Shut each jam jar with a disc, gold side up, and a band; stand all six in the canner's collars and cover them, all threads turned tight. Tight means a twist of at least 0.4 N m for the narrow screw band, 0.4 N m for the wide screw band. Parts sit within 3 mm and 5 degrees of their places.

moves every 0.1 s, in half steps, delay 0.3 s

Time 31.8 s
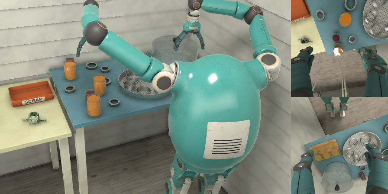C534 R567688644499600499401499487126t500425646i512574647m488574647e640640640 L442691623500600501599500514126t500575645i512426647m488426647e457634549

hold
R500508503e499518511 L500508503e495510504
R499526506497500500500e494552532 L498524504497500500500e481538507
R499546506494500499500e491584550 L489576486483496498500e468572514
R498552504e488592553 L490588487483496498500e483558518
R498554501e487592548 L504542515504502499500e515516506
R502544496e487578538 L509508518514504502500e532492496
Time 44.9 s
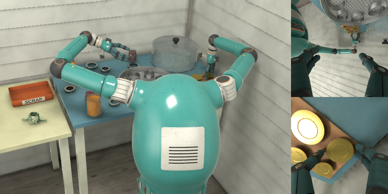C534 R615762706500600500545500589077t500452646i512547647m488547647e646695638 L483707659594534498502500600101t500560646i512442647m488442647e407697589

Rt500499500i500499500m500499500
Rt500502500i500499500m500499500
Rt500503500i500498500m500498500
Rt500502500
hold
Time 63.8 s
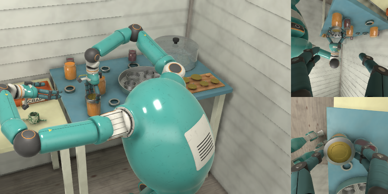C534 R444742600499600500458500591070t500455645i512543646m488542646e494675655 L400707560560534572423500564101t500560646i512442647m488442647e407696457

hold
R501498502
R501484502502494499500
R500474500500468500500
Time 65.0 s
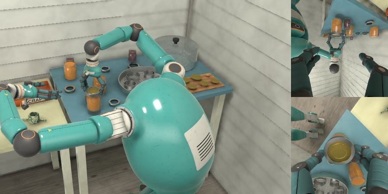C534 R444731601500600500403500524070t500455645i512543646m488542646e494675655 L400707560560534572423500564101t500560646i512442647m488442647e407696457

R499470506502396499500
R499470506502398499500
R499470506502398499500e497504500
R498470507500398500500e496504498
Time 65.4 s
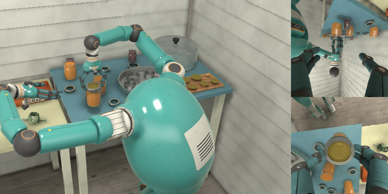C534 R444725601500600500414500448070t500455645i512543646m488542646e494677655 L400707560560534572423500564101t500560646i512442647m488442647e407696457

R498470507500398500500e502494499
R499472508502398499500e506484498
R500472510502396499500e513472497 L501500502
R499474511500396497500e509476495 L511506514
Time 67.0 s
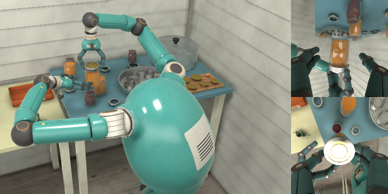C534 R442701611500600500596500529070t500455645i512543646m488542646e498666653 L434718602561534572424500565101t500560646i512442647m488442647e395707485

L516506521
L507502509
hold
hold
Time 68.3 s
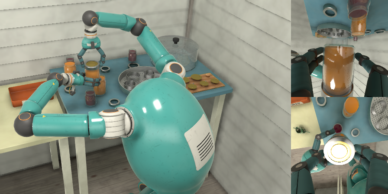C534 R442701611500600500595500532070t500455645i512543646m488542646e498666653 L441721612561534572424500564073t500547646i512457647m488457647e394707496

Lt500474496i500519497m500520497
Lt500464492i500528494m500528494 B500500499
B500500494
Lt500463490i500532492m500532492 B500500483
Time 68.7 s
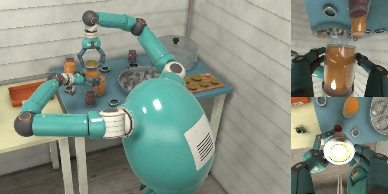C534 R442701611500600500595500532070t500455645i512543646m488542647e498666653 L441721612561534572423500564069t500546646i512459647m488460647e394707496

B500500471
B500500460
B500500450
B500500440
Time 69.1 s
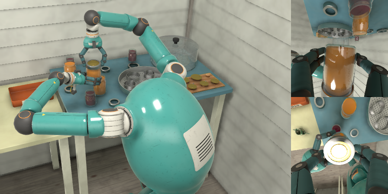C534 R446701615500600500596500527070t500455645i512542647m488542647e504666655 L444721616564534569427500568067t500544645i512460646m488460647e392707502

B500500433
B500500429
B500500426
B500500424
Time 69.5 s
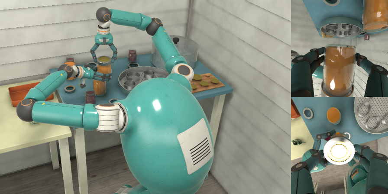C534 R461701628500600500600500510070t500455645i512542647m488542647e526666657 L460721629575534556440500580067t500544645i512460646m488460647e388707527

B500500424
B500500427
B500500432
B500500439
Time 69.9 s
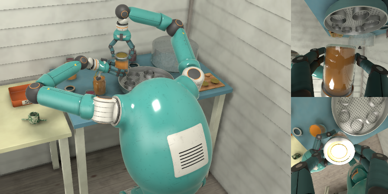C534 R484701641500600500599500487070t500455645i512542647m488542647e553666654 L483721642586534537460500592067t500544645i512460646m488460647e390707559

B500500447
B500500456
B500500466
B500500478
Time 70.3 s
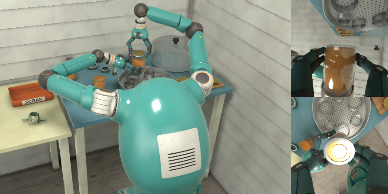C534 R505701647500600500595500468070t500455645i512542647m488542647e575666647 L504721648592534520478500598067t500544645i512460646m488460647e397707585

B500500490
hold
hold
hold
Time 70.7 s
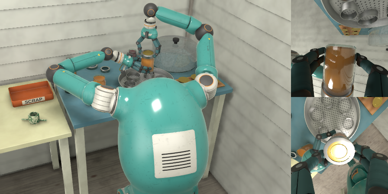C534 R513701649500600500592500461070t500455645i512542647m488542647e583666643 L513721650593534513486500599067t500544645i512460646m488460647e401707594

hold
R500498500500524500500 L500500500
R500498500500550500500t500524497i500481498m500482498
R500498500500576500500t500536491i500472494m500472494e505484491
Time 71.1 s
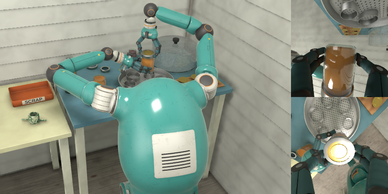C534 R513701649500600500592500461070t500455645i512542647m488542647e583666643 L512721650593534514485500599067t500544645i512460646m488460647e401707594

R500498500500594500500t500538491i500470494m500471494
R500498500500604500500t500539490m500471494e503478488
R498498501500606500500i500470493
R498498501500606500500e502478486
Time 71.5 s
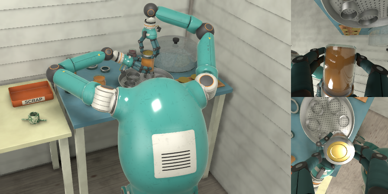C534 R513701649500600501559501420069t500455645i512542647m488541647e584664641 L512721650593534514485500599067t500544645i512460646m488460647e401707594

R498498501498606501500
R500498500498606501500e503478485
R500498500498604501500
R502498499500596500500
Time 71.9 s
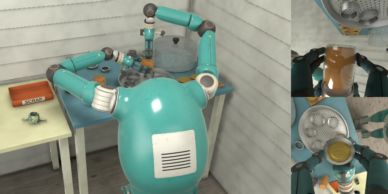C534 R513701649500600501483501401069t500456645i512542646m488541647e584659638 L512721650593534514485501599067t500544645i512460646m488460647e401707594

R501498502500586500500e503482488
R501498502498568501500
R500498500498554501500
R500500500500542500500
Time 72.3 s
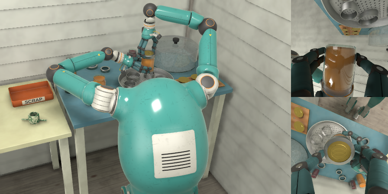C534 R513701649501600500422501438069t500456645i512542646m488541647e585655636 L512721650593534514485500599067t500544645i512460646m488460647e401707594

R500498500500534500500e501490492
R502498499500532500500
R502498499500532500500
R500498500500532500500
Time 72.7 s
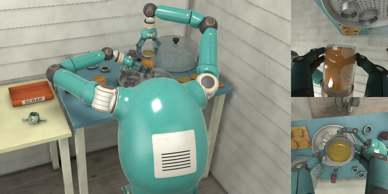C534 R513701649500600500405500468069t500456645i512542646m488541647e585653634 L512721650593534514485500599067t500544645i512460646m488460647e401707594

R500498500500532500500
R502498499500530500500
R502498499500530500500
R502498499500532500500e500504503
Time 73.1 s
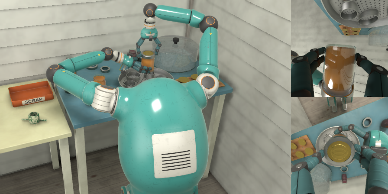C534 R513701649500600500400500492069t500456645i512542646m488541647e585652633 L512721650593534514485500599067t500544645i512460646m488460647e401707594

R500498500500532500500
R501498502499532498500
R502498499500532500500
R502498499500532500500
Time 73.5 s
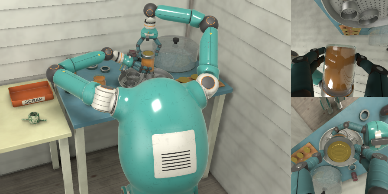C534 R513701649500600500401500516069t500456645i512542646m488541647e585652633 L512721650593534514486500599067t500544645i512460646m488460647e401707594

R503498500500532500500
R500498500500496500500 L500500500500500500500
hold
hold
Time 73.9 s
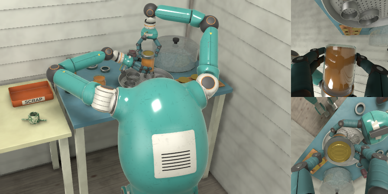C534 R513701649500600500407500538069t500456645i512542646m488541646e586651633 L513721649593534512487500599067t500544645i512460646m488460646e401708594

hold
hold
R502498499500514500500
R502498499500526500500
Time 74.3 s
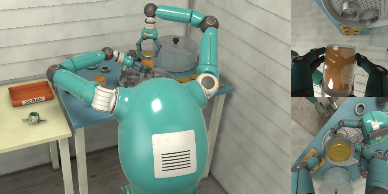C534 R513701649500600500405500531069t500456645i512542646m488541647e586652633 L513721650593534513486500599067t500544645i512460646m488460646e401707594

R500498500500520500500
hold
hold
hold
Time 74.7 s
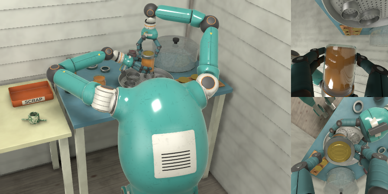C534 R513701649500600501409499541069t500456645i512542646m488541647e586651633 L513721649593534511488500599067t500545645i512460646m488460646e401708595

Lt500471495i500524496m500524496
L497500500t500490499i500508499m500508499
R500498500499506498500 L497498500t500501500i500499500m500499500
L494498499t500502500i500498500m500498500
L480496497t500502500i500497500m500497500
L464492493t500503500i500497500m500497500
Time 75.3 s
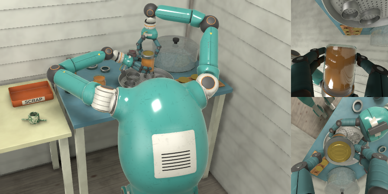C534 R513701649500600501409500542069t500456645i512542646m488541647e585651633 L512721649593534511488500599069t500546645i512460646m488460646e401708594

R500498497500502500500 L443488488t500509500i500488500m500488500
R499500498500502500500 L425484485t500507500i500489500m500489500
R497514500500512500500 L404480481t500504500i500493500m500492500
R494532502500524500500 L390476479i500498500m500498500
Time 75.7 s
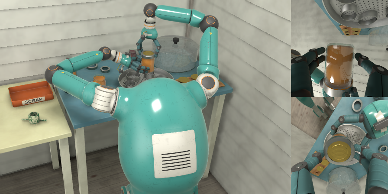C534 R513701649500600500410500544069t500456645i512542646m488541647e585651633 L507720648593534513486500599077t500549645i512456646m488456646e397707589

R492554503500538500500 L383474477
R491572505500548500500 L383474477
R489576506500552500500 L383476477
R489572506498552501500 L389476477
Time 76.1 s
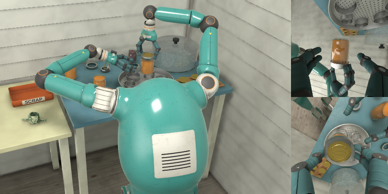C534 R512706650500600500417500555069t500456645i512542646m488541647e585653634 L484715644593534513486500599091t500555645i512447646m488446646e388705572

R492556503500542503500e492508506 L404478481
R495536504501528502500 L422482484
R498516501 L443488488
R499504498500504500500 L461492492
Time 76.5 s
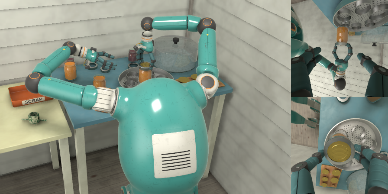C534 R510723651500600499444501583069t500456645i512542646m488541647e583656637 L459710639593534513486500599091t500555645i512446646m488446646e385700559

L480496497
R500496500
hold
hold
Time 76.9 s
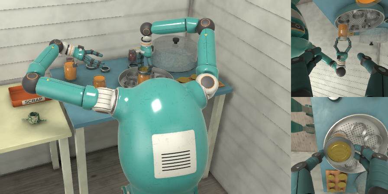C534 R510727651500600500451500587069t500456645i512542646m488541647e582657637 L448707637593534513486500599091t500555645i512446646m488446646e385698556

R501514502
R502532503
R502546503
R501548502
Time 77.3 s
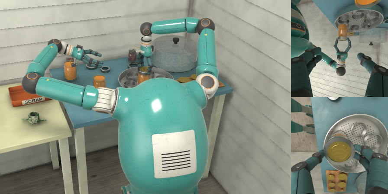C534 R510728651500600500451500587069t500456645i512542646m488541647e582657637 L448707637593534513486500599091t500555645i512446646m488446646e385698556

R502540499
R500526497e498506504
R500516500e496502501
R500510500e498502501 Le500492497
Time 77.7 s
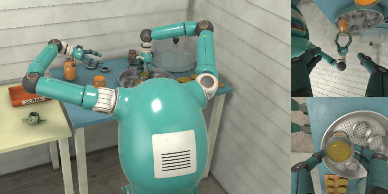C534 R510738651500600500451500587069t500456645i512542646m488541647e582661640 L448707637593534513486500599091t500555645i512446646m488446646e385698556

Re498502501
R500500500
hold
hold
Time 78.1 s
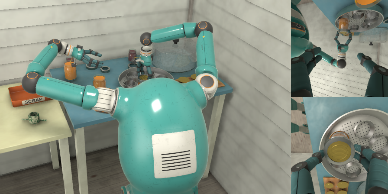C534 R510741651500600500451500587069t500456645i512542646m488541647e581662640 L448707637593534513486500599091t500555645i512446646m488446646e385697556

Rt500530495i500476496m500477496
Rt500510499i500492499m500492499
R500498500t500499500i500501500m500501500
R500496500t500498500i500502500m500502500
R500482500t500497500i500503500m500503500
R503466500498498501500t500497500i500504500m500504500
R524458504500490500500t500493500i500508500m500509500
R549464510500482500500t500495500e550490489
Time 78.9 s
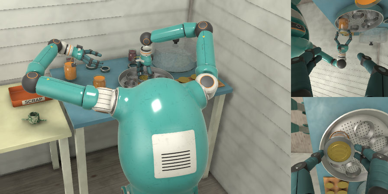C534 R510739651500600500451500587075t500452645i512545646m488544647e582661640 L448707637593534513486500599091t500555645i512446646m488446646e385697556

R580486519500472500500i500504500m500505500e575502490
R604510526500462500500e597520491
R613528529499458498500e601530487
R613536529499458498500e598536483
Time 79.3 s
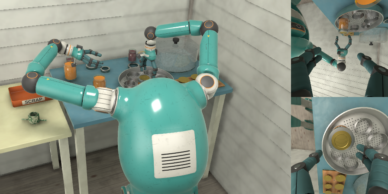C534 R520732654499600500440500580088t500447645i512552647m488552647e593660638 L448707637593534513486500599091t500555645i512446646m488446646e385697556

R612540527500456500500e596540477
R612540527500456500500e588538470
R610540528500456497500e580536466
R605538528502458499500e570534463
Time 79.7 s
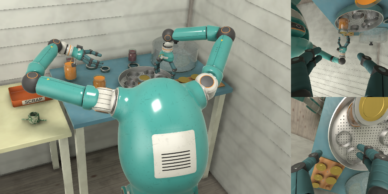C534 R545740660499600500418500557088t500447645i512552647m488552647e615668634 L448707637593534513486500599091t500555645i512446646m488446646e385697556

R588532523500458500500
R572526518502458499500
R553520512502468499500
R536512510499478498500
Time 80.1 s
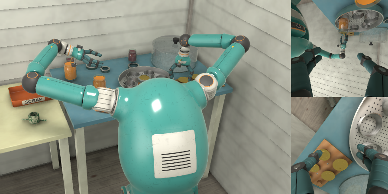C534 R568748665499600500404499527088t500447645i512552647m488552647e631675626 L448707637593534513486500599091t500555645i512446646m488446646e385697556

R516506505
R504502502
R500500500502500499500
hold
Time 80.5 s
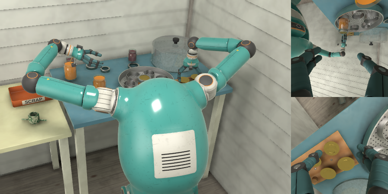C534 R577751667500600499400500510088t500447645i512552647m488552647e635678622 L448707637593534513486500599091t500555645i512446646m488446646e385697556

hold
R514508505t500507500i500496500m500496500
R529518508t500508500i500489500m500488500
R533530507t500506500i500489500m500489500
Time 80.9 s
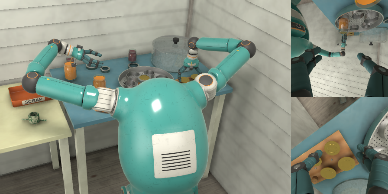C534 R577751667500600500400500510088t500447645i512552647m488552647e635678622 L448707637593534513486500599091t500555645i512446646m488446646e385697556

R528538506t500503500i500495500m500495500
R516538505t500499500i500498500m500498500
R505530504t500512499i500490499m500490499
R500520500t500503500i500498500m500498500
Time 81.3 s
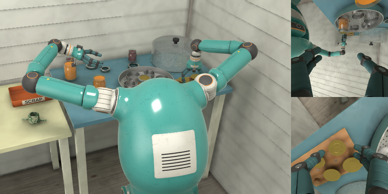C534 R583757668500600500400500510071t500454645i512542647m488542647e638681621 L448707637593534513486500599091t500555645i512446646m488446646e385697556

R500512500t500503500i500498500m500498500
Ri500503500m500503500
hold
Ri500502500m500502500
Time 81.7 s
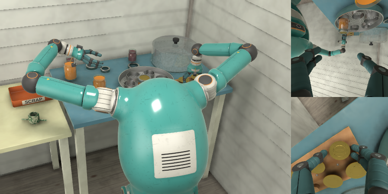C534 R584762669500600500400500510062t500459645i512538646m488538647e638682621 L448707637593534513486500599091t500555645i512446646m488446646e385697556

hold
Rt500504500i500496500m500496500
Rt500505500i500495500m500495500
Rt500505500i500495500m500495500
Rt500505500i500495500m500495500
Rt500501500i500499500m500499500
Rt500501500i500499500m500499500
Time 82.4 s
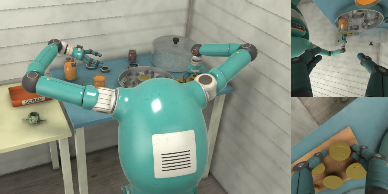C534 R584762669500600500400500510057t500462645i512536646m488536646e638682622 L448707637593534513486500599091t500555645i512446646m488446646e385697556

Rt500501500i500499500m500499500
Rt500502500
hold
Rm500499500
Ri500498500
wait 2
R499482498500498500500m500499500
R496462498500496500500t500502500e501484492
R481442495500492500500
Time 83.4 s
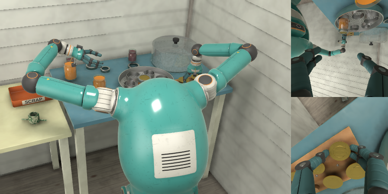C534 R584762669500600500400500510050t500466645i512533646m488533647e638682621 L448707637593534513486500599091t500555645i512446646m488446646e385697556

R458428492500486500500
R429428487500482500500
R403434482500482500500
R384448478500482500500e429460545
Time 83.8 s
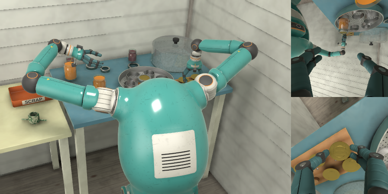C534 R579750668500600500400500503050t500466645i512533647m488533647e636678621 L448707637593534513486500599091t500555645i512446646m488446646e385697556

R376462477498482501500
R375470475498482501500
R375474475500482500500
R373474477500482500500e396472535
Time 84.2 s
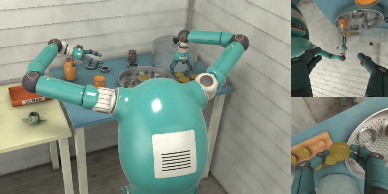C534 R555738664500600500401500489050t500466645i512533647m488533647e622671631 L448707637593534513486500599091t500555645i512446646m488446646e385697556

R373476477500482500500e390474527
R376478477500482500500e388482521
R379480477501482502500e393490515
R394486481500482503500e405496508
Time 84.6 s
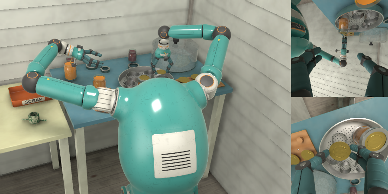C534 R527733659501600500403501476050t500466645i512533647m488533647e598665639 L448707637593534513486500599091t500555645i512446646m488446646e385697556

R414494483498482501500e418500502
R439502489500486500500
R459508493501492502500
R480508497501496502500
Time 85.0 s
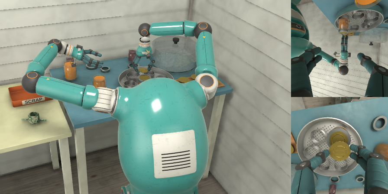C534 R503730654500600499407500462050t500466645i512533647m488533647e576664641 L448707637593534513486500599091t500555645i512446646m488446646e385697556

hold
hold
hold
B500502504
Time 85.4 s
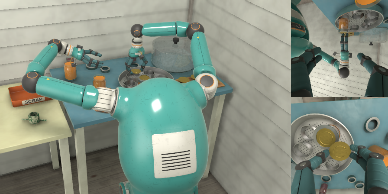C534 R498731654500600500409500459050t500466645i512533647m488533647e571665642 L448707637593534513486500599091t500555645i512446646m488446646e385697556

B500506516
B500512533
B501518548
B501523559
B500525565
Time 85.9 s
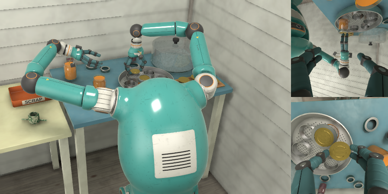C534 R493731652500600500410500456050t500466645i512533647m488533647e564665643 L443707634593534516483500599091t500555645i512446646m488446646e381697548

B500524565
B500523561
B500519552
B500514539
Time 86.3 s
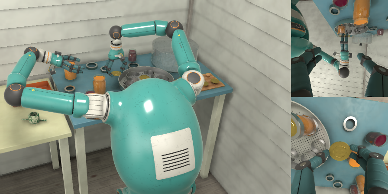C534 R462731642500600500420500440050t500466645i512533647m488533647e532665646 L416707615588534533465500594091t500555645i512446646m488446646e372697518

B500508523
hold
hold
hold
